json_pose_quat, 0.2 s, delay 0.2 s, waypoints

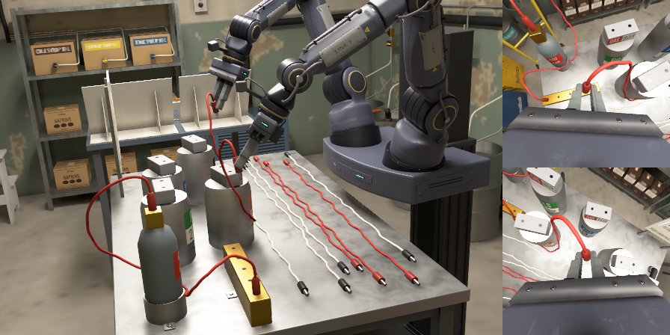R 507 -162 1141, 46 0 -89, 38 -90 20, 15. L 583 206 1081, 56 -16 -81, -44 -89 -12, 15. Base. Camera 989 1309 1447, -34 -89 -31, -92 38 -7
{"right": {"position": [0.507, -0.162, 1.141], "rotation": [0.052, 0.947, 0.216, 0.232], "gripper": 0.015}, "left": {"position": [0.583, 0.206, 1.081], "rotation": [0.012, 0.923, -0.233, 0.305], "gripper": 0.015}, "base": [0.000, 0.000, 0.000]}

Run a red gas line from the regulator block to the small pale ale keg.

{"right": {"position": [0.528, -0.156, 1.146], "gripper": 0.000}, "left": {"position": [0.593, 0.199, 1.083], "rotation": [0.024, 0.921, -0.213, 0.325], "gripper": 0.000}}
